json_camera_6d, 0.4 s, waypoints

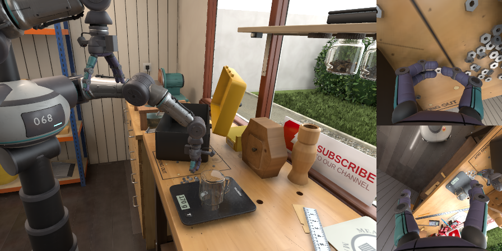R -186 -96 511, -3 93 37, 46 -31 83, 83, tips 0 -50 96, 8 49 97, -8 49 97. L 22 166 833, -3 93 37, -33 34 -88, 4, tips 0 8 83, 8 -7 84, -8 -8 84. Camera 462, 3 -93 -37
{"right": {"position": [-0.186, -0.096, 0.511], "rotation": [-0.888, -0.194, 0.417, 0.459, -0.314, 0.831], "gripper": 0.083, "thumb": [0.000, -0.050, 0.096], "index": [0.008, 0.049, 0.097], "middle": [-0.008, 0.049, 0.097]}, "left": {"position": [0.022, 0.166, 0.833], "rotation": [0.943, 0.150, -0.298, -0.332, 0.338, -0.881], "gripper": 0.004, "thumb": [0.000, 0.008, 0.083], "index": [0.008, -0.007, 0.084], "middle": [-0.008, -0.008, 0.084]}}

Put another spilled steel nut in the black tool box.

{"right": {"position": [-0.186, -0.096, 0.511], "rotation": [-0.888, -0.194, 0.417, 0.459, -0.315, 0.831], "gripper": 0.083, "thumb": [0.000, -0.050, 0.096], "index": [0.008, 0.049, 0.097], "middle": [-0.008, 0.049, 0.097]}, "left": {"position": [0.011, 0.097, 0.815], "rotation": [0.943, 0.151, -0.298, -0.333, 0.337, -0.881], "gripper": 0.002, "thumb": [0.000, 0.007, 0.083], "index": [0.008, -0.006, 0.084], "middle": [-0.008, -0.007, 0.084]}}
